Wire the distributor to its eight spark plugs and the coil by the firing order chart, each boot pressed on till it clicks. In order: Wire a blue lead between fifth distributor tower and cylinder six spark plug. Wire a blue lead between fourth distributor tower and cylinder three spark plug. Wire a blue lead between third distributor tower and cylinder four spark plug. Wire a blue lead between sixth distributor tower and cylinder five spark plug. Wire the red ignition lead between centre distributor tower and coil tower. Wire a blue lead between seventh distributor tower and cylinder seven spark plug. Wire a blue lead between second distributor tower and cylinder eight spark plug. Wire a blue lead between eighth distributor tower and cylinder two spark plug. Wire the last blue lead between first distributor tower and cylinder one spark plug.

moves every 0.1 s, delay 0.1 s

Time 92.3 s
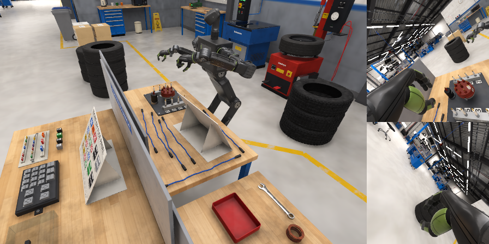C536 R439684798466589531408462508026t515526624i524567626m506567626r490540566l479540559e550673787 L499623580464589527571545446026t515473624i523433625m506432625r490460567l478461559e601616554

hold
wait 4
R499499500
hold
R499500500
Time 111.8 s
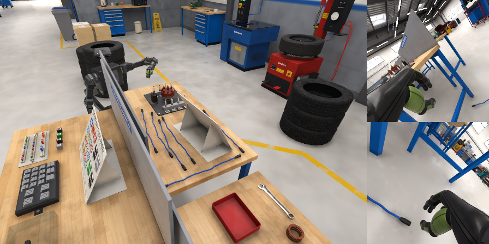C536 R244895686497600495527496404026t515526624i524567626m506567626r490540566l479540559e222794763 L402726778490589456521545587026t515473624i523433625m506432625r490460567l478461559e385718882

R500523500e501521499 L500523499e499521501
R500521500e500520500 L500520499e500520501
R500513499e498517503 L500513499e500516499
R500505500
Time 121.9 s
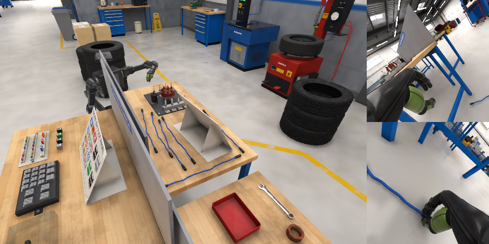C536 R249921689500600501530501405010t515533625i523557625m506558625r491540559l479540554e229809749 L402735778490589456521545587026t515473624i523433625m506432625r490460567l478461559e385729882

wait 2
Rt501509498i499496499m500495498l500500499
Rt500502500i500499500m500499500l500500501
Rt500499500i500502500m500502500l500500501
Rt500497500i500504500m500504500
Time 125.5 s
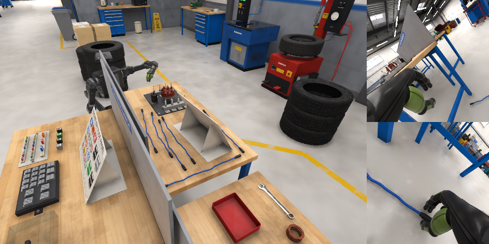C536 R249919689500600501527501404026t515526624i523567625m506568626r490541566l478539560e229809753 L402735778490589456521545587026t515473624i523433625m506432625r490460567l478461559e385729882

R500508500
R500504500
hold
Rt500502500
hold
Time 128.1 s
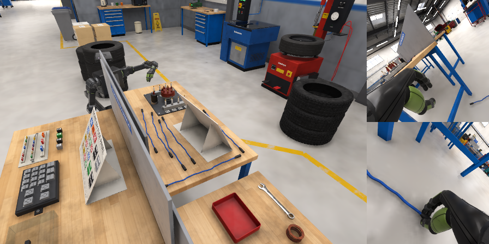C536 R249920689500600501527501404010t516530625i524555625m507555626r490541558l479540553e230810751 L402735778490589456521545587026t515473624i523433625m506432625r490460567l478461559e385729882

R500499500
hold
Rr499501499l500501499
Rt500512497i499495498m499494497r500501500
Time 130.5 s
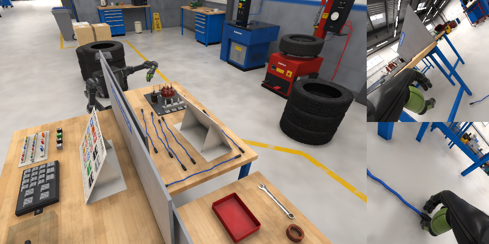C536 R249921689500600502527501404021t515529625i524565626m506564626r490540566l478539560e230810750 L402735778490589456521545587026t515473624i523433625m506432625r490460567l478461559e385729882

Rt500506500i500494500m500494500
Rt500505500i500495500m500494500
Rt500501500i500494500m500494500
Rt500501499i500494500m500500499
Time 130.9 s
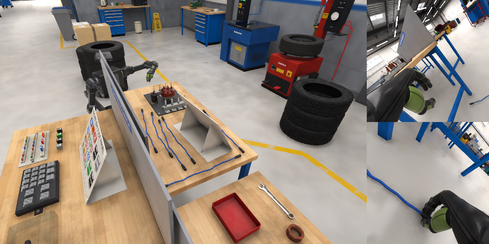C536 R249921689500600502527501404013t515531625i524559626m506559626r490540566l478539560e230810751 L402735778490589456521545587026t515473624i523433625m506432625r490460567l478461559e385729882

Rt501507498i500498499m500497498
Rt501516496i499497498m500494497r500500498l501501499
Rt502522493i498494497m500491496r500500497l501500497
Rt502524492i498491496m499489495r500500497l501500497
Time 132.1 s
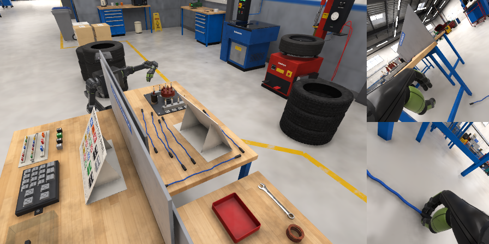C536 R249920689500600501527501404010t515533625i524557625m506558626r491540558l479539553e230810751 L402735778490589456521545587026t515473624i523433625m506432625r490460567l478461559e385729882

R501488499e502487498 L501488499e500487500
R500485500e501485500 L500486499e500485500
R500482500r500501499l500501499e500482500 L500482499e500482500
R500479500e499480502 L500479499e500480500
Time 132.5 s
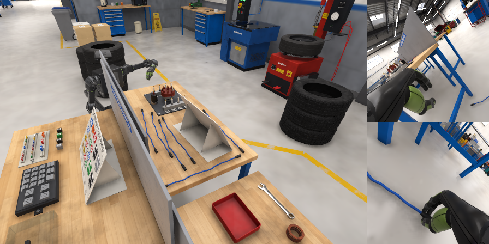C536 R249915689500600501527501404010t515533625i524557625m506558626r490540558l479540552e230805751 L402729778490589456521545587026t515473624i523433625m506432625r490460567l478461559e386724882

R500476500e498479504 L501476499e500479499
R500475501r500502499l500501499e497478505 L500475499e501478499
R500476500e499478503 L500476499e500478500
R500478500e500478501 L500477499e500478500
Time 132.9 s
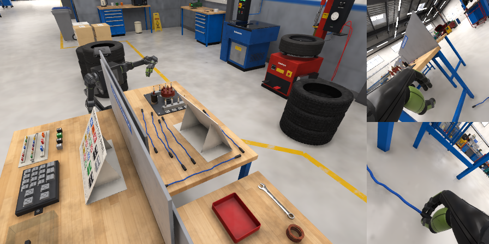C536 R249904689500600501527501404010t515533625i524557625m506558626r490542556l478542551e229796752 L402719778490589456521545587026t515473624i523433625m506432625r490460567l478461559e386715882

R500480500e501479500 L501479499e500479500
R500479500e501479500 L501479499e500479500
R500477499e500478501 L500478499e500479500
R500479500e500479499 L500479499e500479500
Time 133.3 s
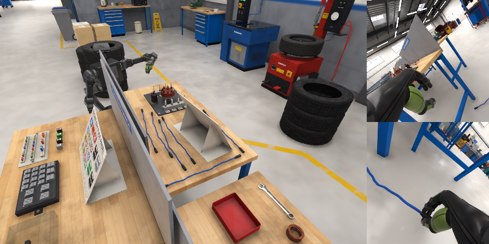C536 R249895689500600501527501404010t515533625i524557625m506558626r490543556l478542551e229786752 L402710778490589456521545587026t515473624i523433625m506432625r490460567l478461559e386705882

R500479500e500479499 L500479499e500479500
R500478500e500479500 L500478499e500478500
R500479499e500479499 L500479499e500478500
R500479500e500479500 L500479499e500479500
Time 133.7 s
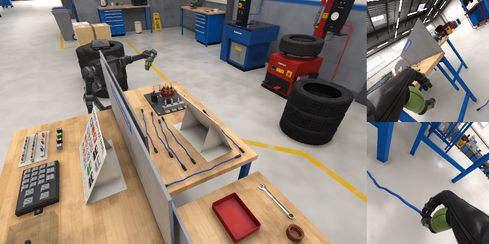C536 R249886690500600501527501404010t515533625i524557625m506558626r490543556l478542551e229777753 L402700778490589456521545587026t515473624i523433625m506432625r490460567l478461559e386696882

R500479499e500479500 L501478499e500479500
R500480500e500479500 L501479499e500479500
R500481500e500480499 L500480498e500480500
R500480500e500480500 L500480498e500480500
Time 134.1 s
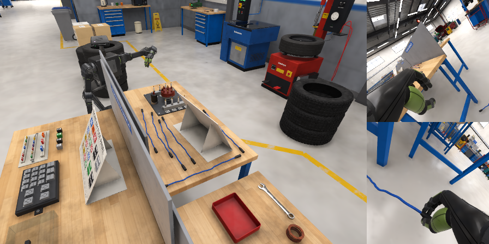C536 R249877690500600502527501404010t515533625i524557625m506558626r490543556l478542551e229768753 L402691778490589456521545587026t515473624i523433625m506432625r490460567l478461559e386687882

R500480500e500480500 L500480499e500480500
R500480500e500480500 L500480499e500480500
R500480500e500480500 L500480499e500480500
R500480500e500480500 L500480499e500480500
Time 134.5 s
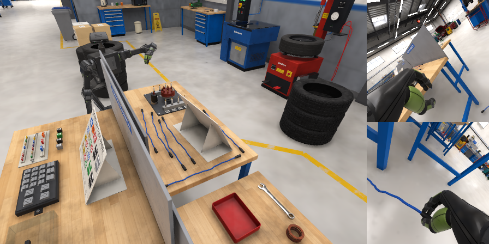C536 R249868690500600502527501404010t515533625i524557625m506558626r490543556l478542551e229760753 L402683778490589456521545587026t515473624i523433625m506432625r490460567l478461559e386678882

R500480500e500480500 L500480499e500480500
R500480499e500480500 L500480499e500480500
R500480499e500480500 L500480499e500481500
R500480499e501480499 L500480499e500481500
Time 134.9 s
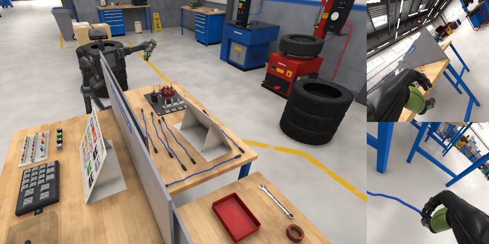C536 R249861690500600502527501404010t515533625i524557625m506558626r490543556l478542551e230751753 L402675778490589456521545587026t515473624i523433625m506432625r490460567l478461559e386670882

R500479500e501480501 L501479499e500480500
R500480500e501480500 L501479499e500479500
R500479500e501480501 L500479499e500480500
R500479499e501480501 L499479499e500480500
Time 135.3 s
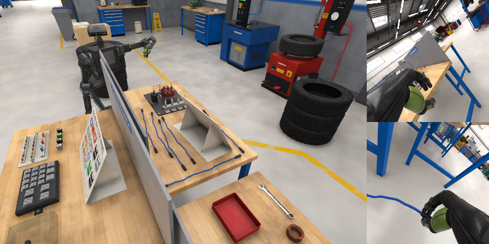C536 R249852690501600502527501404010t515533625i524557625m506558626r490543556l478542551e230742753 L402667778490589456521545587026t515473624i523433625m506432625r490460567l478461559e386661882

R500480500e501480499 L500480499e500480500
R500480500e501480501 L500479499e500479500
R500479500e501480502 L500479499e500480500
R500480500e500480500 L500480499e500480500
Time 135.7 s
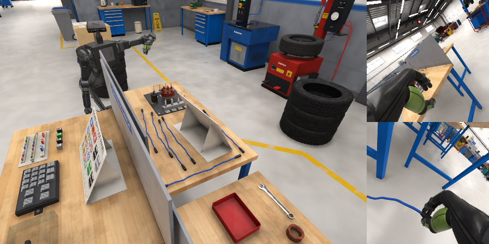C536 R249843689501600501527501404010t515533625i524557625m506558626r490543556l478542551e230734753 L402658778490589456521545587026t515473624i523433625m506432625r490460567l478461559e386653882

R500480500e500480499 L500480499e500480500
R500480499e501480499 L500479499e500480500
R500479500e502480500 L500479499e500480500
R500479500e502479500 L500479499e500479500
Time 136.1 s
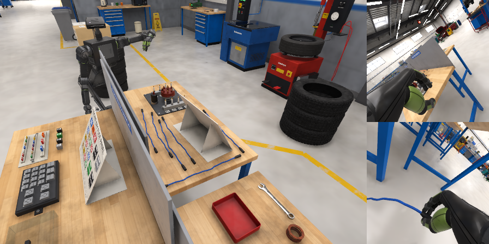C536 R249833689501600501528501404010t515533625i524557625m506558626r490543556l478542551e231725753 L402648778490589456521545587026t515473624i523433625m506432625r490460567l478461559e386644882

R500479500e502479500 L500479499e500478500
R500480499e499478496 L499480499e500478501
R500483499e493477489 L499482499e499480501
R500486499e491479486 L499485499e499483501
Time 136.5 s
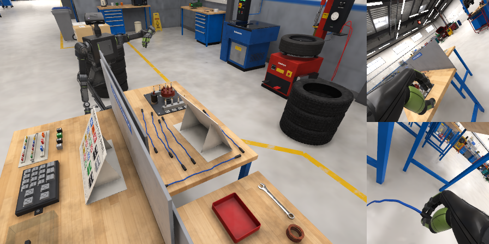C536 R250825689501600501527501404010t515533625i524557625m506558626r490543556l478542551e231716753 L402640778490589456521545587026t515473624i523433625m506432625r490460567l478461559e386635882

R499489500e500486495 L500489499e500488501
R500493500e506494503 L500493499e500493500
R501497500e506499504 L500496500e500497500
hold
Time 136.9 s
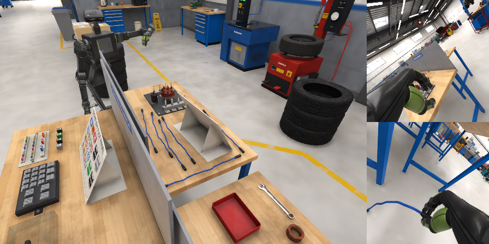C536 R249821689500600501527501404010t515533625i524557625m506558626r490543556l478542551e230710750 L402636778490589456521545587026t515473624i523433625m506432625r490460567l478461559e385629882

R499499500
hold
hold
hold
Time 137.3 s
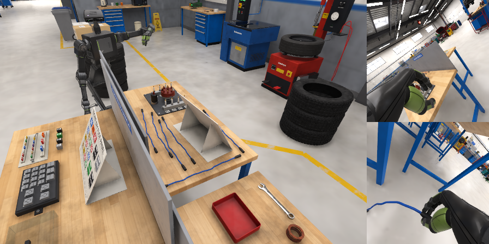C536 R249821690500600502527502404010t515533625i524557625m506558626r490543556l478542551e230710750 L402636778490589456521545587026t515473624i523433625m506432625r490460567l478461559e385629882

R500498500 L500498499
R500492500e500493501 L499492499e500493500
R500484500e501485500 L499484499e500484500
R500477499e500478501 L499477499e500478500
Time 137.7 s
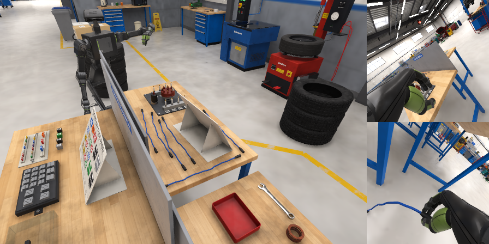C536 R249819690500600501527501404010t515533625i524557625m506558626r490543556l478542551e230709751 L402633778490589456521545587026t515473624i523433625m506432625r490460567l478461559e386628882

R500475499e499478502 L500475499e500478500
R500477500e499478501 L500477500e500478500
R500483500e502481497 L500483500e499481501
Re502489496 L499491499
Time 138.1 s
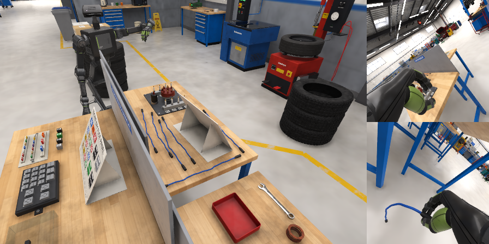C536 R249809689500600501527501404009t515533625i524557625m506558626r490543556l478542551e230700752 L402624778490589456521545587026t515473624i523433625m506432625r490460567l478461559e386619882

L499498499
hold
hold
hold
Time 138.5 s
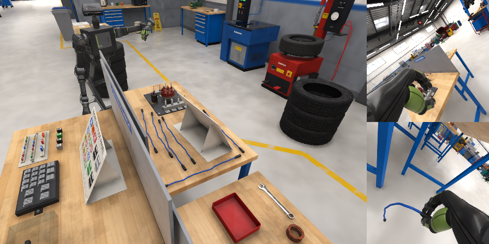C536 R249808689500600501527501404010t515533625i524557625m506558626r490543556l478542551e231697750 L402623778490589456521545587026t515473624i523433625m506432625r490460567l478461559e385616882

hold
hold
hold
hold
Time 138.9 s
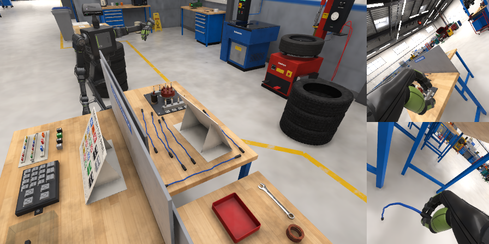C536 R249808689500600501527501404010t515533625i524557625m506558626r490543556l478542551e231697750 L402623778490589456521545587026t515473624i523433625m506432625r490460567l478461559e385616882

hold
hold
hold
hold
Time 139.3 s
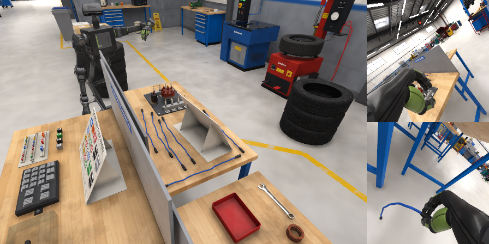C536 R249808689500600501527501404010t515533625i524557625m506558626r490543556l478542551e231697750 L402623778490589456521545587026t515473624i523433625m506432625r490460567l478461559e385616882

hold
hold
hold
hold
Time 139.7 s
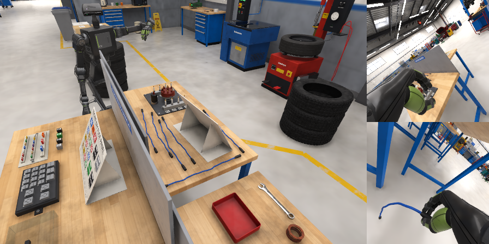C536 R249808689500600501527501404010t515533625i524557625m506558626r490543556l478542551e231697750 L402623778490589456521545587026t515473624i523433625m506432625r490460567l478461559e385616882

hold
hold
hold
hold
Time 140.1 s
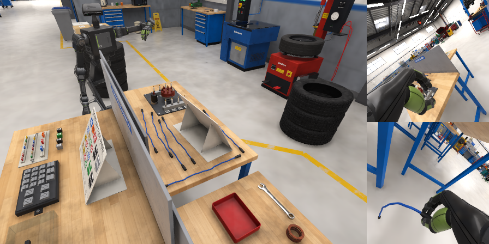C536 R249808689500600501527501404010t515533625i524557625m506558626r490543556l478542551e231697751 L402623778490589456521545587026t515473624i523433625m506432625r490460567l478461559e385616882

hold
hold
hold
hold
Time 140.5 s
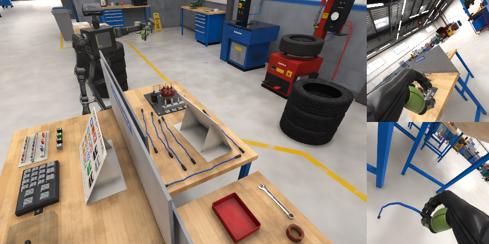C536 R249808689500600501527501404010t515533625i524557625m506558626r490543556l478542551e231697751 L402623778490589456521545587026t515473624i523433625m506432625r490460567l478461559e385616882

hold
hold
hold
hold
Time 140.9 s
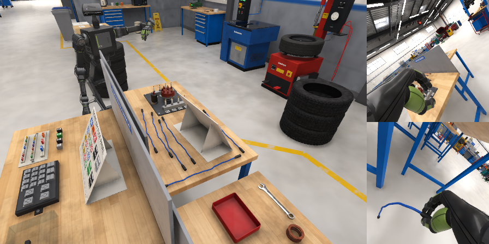C536 R249808689500600501527501404010t515533625i524557625m506558626r490543556l478542551e231697751 L402623778490589456521545587026t515473624i523433625m506432625r490460567l478461559e385616882

hold
hold
R499491499 L496501498499501498500
R498482499 L493503496498502497500
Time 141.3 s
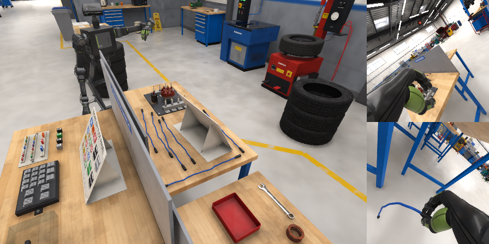C536 R249808689500600501527501404010t515533625i524557625m506558626r490543556l478542551e231697751 L402623778490589456521545587026t515473624i523433625m506432625r490460567l478461559e385616882

R497475498 L492504495497502496500
R497471496 L491504494497502496500
R496465493500499500500 L491504494496502495500
R496460491 L490505493496503494500
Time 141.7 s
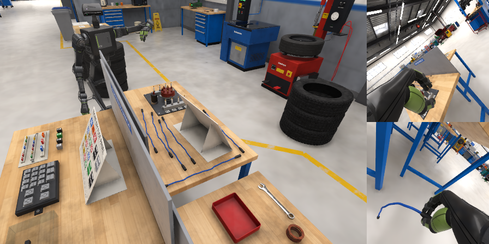C536 R248797688500600502527502404009t515533625i524557625m506558626r490543556l478542551e223694757 L399625776493588453527547584026t515473624i523433625m506432625r490460567l478461559e385617883

R497456490501498499500 L490506492496503494500
R497454489 L490506492496503494500
R497452488500498500500 L489507492496503494500
R497451487500498500500 L488508491495504494500
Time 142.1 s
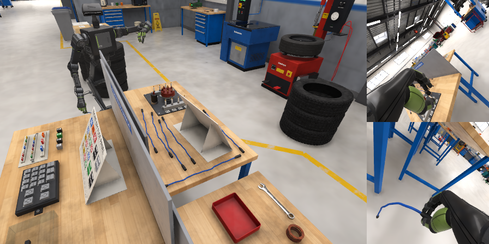C536 R247778684500600502529502404009t515533625i524557625m506558626r490543556l478542551e211688761 L395628772499585447535549580026t515473624i523433625m506432625r490460567l478461559e385618884

R497451486500498499500 L488508491495504493500
R496451487500498499500 L487508491495504493500
R496451487501498500500 L487508491495504493500
R496452487501498500500 L488508491495504493500
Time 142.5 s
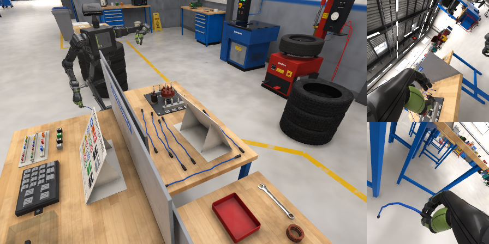C536 R245757678500600502532502405009t515533625i524557625m506558626r490543556l478542551e200680759 L390631768504581441545551574026t515473624i523433625m506432625r490460567l478461559e385619884

R496452486500498499500 L488508491495504493500
R496451486500498499500 L488508491495504493500
R496451487500498500500 L488508491495503493500
R496451487500498500500 L488509491495503493500
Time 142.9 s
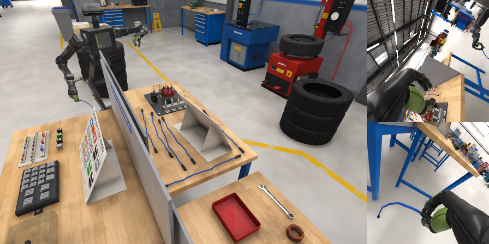C536 R244736673500600503534502406009t515533625i524557625m506558626r490543556l478542551e190671753 L385635764509575435554551567026t515473624i523433625m506432625r490460567l478461559e385620883

R497451488501498500500 L488509491495504493500
R497451488501498500500e492487488 L488508491495504493500
R498452487500498500500e500499492 L488508491495504493500
R499452488500498500500e502502490 L489509491495504493500
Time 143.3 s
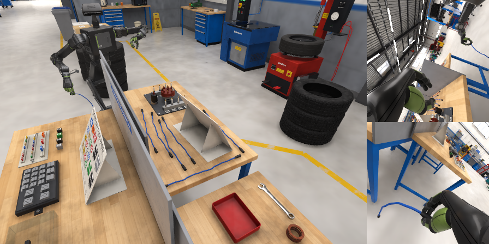C536 R242715667500600503537503407009t515533625i524557625m506558626r490543556l478542551e184663746 L380638760513569429563550560026t515473624i523433625m506432625r490460567l478461559e386621881

R500451488500498500500e503502485 L489509491495504494500
R500451488501498500500e504502480 L488508491495504494500
R501451488501498500500 L488508492495504493500
R503452489500498500500 L489509492495503493500
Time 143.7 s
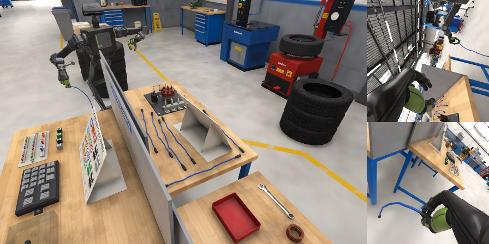C536 R242695662500600504540503408009t515533625i524557625m506558626r490543556l478542551e185664740 L375642756515562423571547552026t515473624i523433625m506432625r490460567l478461559e388624879

R504451489500498499500 L489509491494504493500e505503492
R504451489501498499500 L489509491495504493500e505506491
R505451489501498500500 L489508491495504493500e505508492
R506451489500498500500 L488508492495504493500e504510491
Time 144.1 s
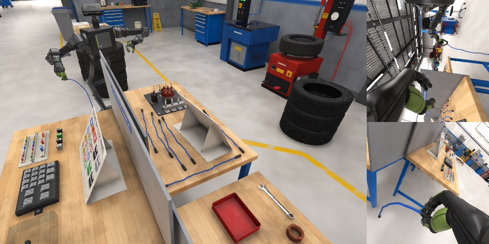C536 R244674657501600504543504410009t515533625i524557625m506558626r490543556l478542551e185658728 L370645751517555418579543545026t515473624i523433625m506432625r490460567l478461559e390626875

R506451490500498500500 L489509492495503493500
R505451490500498500500 L489509492495503493500
R505451490500498500500 L488508492495504493500
R505451490501498500500e506469471 L488508492495504493500
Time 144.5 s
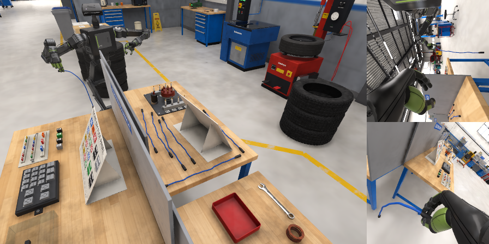C536 R247653652500600504545504411009t515533625i524557625m506558626r490543556l478542551e187649714 L365649747518546413585537537026t515473624i523433625m506432625r490460567l478461559e392630871

R505451490 L489509492495504493500
R505451490500498500500 L489509492495504493500
R506451491500498499500 L489508492495504493500
R506452491500498499500 L489508492495504493500
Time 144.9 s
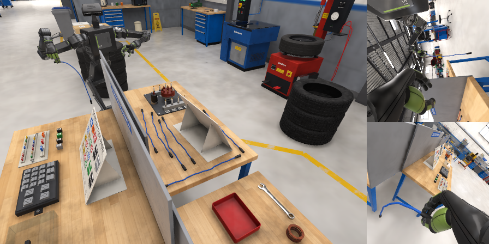C536 R248635648500600505547504412009t515533625i524557625m506558626r490543556l478542551e191636701 L361652744517539410590531531026t515473624i523433625m506432625r490460567l478461559e393636866

R507455493501498498500 L489508493494504493500
R509459496502498497500 L489508493494504493500
R512466501503499494500 L488509493495504493500
R515472505504499492500 L488509492495504493500
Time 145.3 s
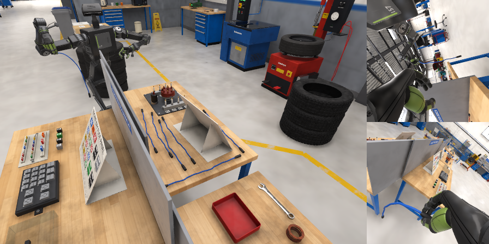C536 R253615644504600508550505414009t515533625i524557625m506558626r490543556l478542551e198623692 L355656739515529405595522522026t515473624i523433625m506432625r490460567l478461559e393644861

R517479509505499489500 L489509492495503493500e500510487
R519484512507500487500 L490508492495503493500
R521487514508500486500 L490507492496504494500
R522489516508500485500 L490507491496504494500
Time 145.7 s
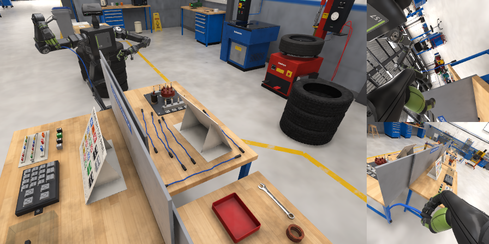C536 R261607648520597517551504414009t515533625i524557625m506558626r490543556l478542551e201618690 L351660735513520403598514515026t515473624i523433625m506432625r490460567l478461559e393649856

R523491517508500484500 L491507490496503494500
R524492517508500484500 L492506490496502495500
R524491517508499484500 L493506490497502496500
R524491517508499485500 L494505490497502496500
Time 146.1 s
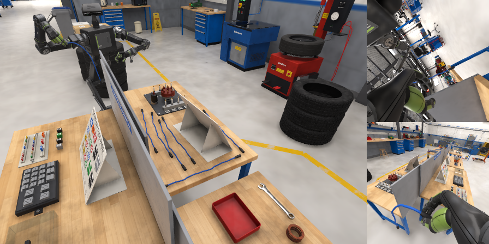C536 R271604654539588526551503414009t515533625i524557625m506558626r490543556l478542551e200620690 L347663730510515402599507511026t515473624i523433625m506432625r490460567l478461559e391655850

R524491517509500485500 L495504489497502496500
R524492517509500484500 L496503489498502497500
R524492517508500484500 L497503490499501498500
R523492517508500485500 L498502491499501499500
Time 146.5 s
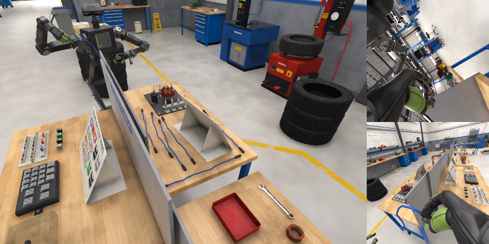C536 R282600661557574537552502415009t515533625i524557625m506558626r490543556l478542551e199622691 L345665725508510401600502508026t515473624i523433625m506432625r490460567l478461559e390659845

R521492516508500486500 L499501492499501499500
R519493515507499486500 L499501492e500501490
R516494513506499488500 L500500494499500499500e501498491
R513495510505500491500 L500499495
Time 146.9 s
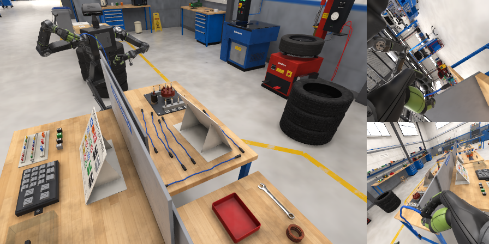C536 R293596668571554545553501415009t515533625i524557625m506558626r490543556l478542551e198625693 L344666720507509401600500507026t515473624i523433625m506432625r490460567l478461559e390661840

R510496508503500494500 L500500496
R506497506502500495500 L500500497
R503498504
hold
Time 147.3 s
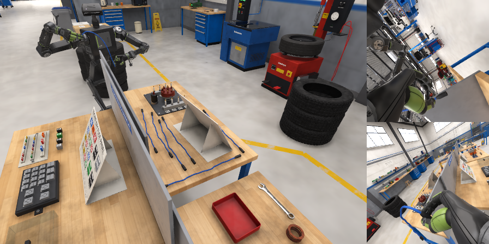C536 R297595670576545547553500415009t515533625i524557625m506558626r490543556l478542551e197627693 L345666718507509401600500507026t515473624i523433625m506432625r490460567l478461559e390661838

hold
hold
hold
hold
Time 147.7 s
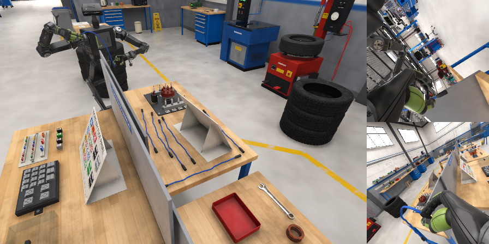C536 R297595670576545547553500415009t515533625i524557625m506558626r490543556l478542551e197627693 L345666718507509401600500507026t515473624i523433625m506432625r490460567l478461559e390661838

R500497503
L501499502
hold
hold
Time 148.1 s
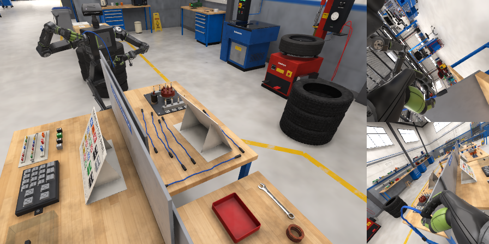C536 R297595671576545547553500415009t515533625i524557625m506558626r490543556l478542551e198627693 L345666718507509401600500507026t515473624i523433625m506432625r490460567l478461559e390661838

hold
hold
hold
hold
